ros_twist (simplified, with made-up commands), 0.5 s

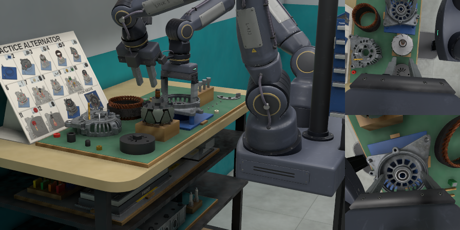R 421 4 76, 0 0 -100, 99 -11 0, 98. L 397 250 189, 0 -42 -91, -100 -1 0, 34. Base. Camera -387 1596 547, 44 -85 -28, -89 -46 1

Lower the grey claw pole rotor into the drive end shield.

right_twist: {linear: {x: -0.030, y: 0.158, z: 0.094}, angular: {x: 0.97, y: -0.04, z: 0.17}}
right_gripper: {position: 0.110}
left_twist: {linear: {x: 0.001, y: -0.116, z: -0.022}, angular: {x: 0.00, y: 0.00, z: 0.00}}
left_gripper: {position: 0.034}
cmd_vel: {linear: {x: 0.000, y: 0.000}, angular: {z: 0.002}}
